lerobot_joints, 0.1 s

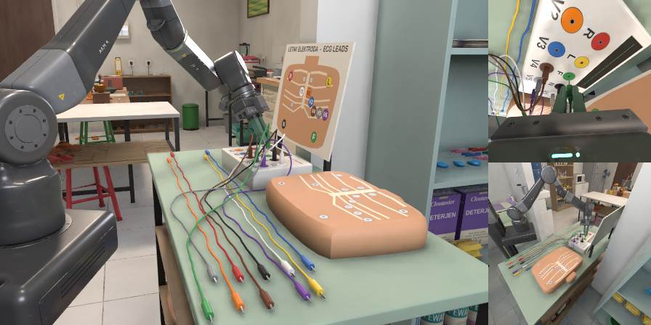R joints 23 57 64 -33 65 111, 573 -397 104, -23 -44 -87, 89 -46 0, 10. Torso joints 445. Camera -551 -449 342, 96 9 -26, 10 -100 0
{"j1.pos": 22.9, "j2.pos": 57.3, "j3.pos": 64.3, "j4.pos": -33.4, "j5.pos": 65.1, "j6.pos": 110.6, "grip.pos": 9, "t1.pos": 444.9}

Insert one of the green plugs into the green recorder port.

{"j1.pos": 22.9, "j2.pos": 57.7, "j3.pos": 64.2, "j4.pos": -33.5, "j5.pos": 64.9, "j6.pos": 110.8, "grip.pos": 0, "t1.pos": 444.8}
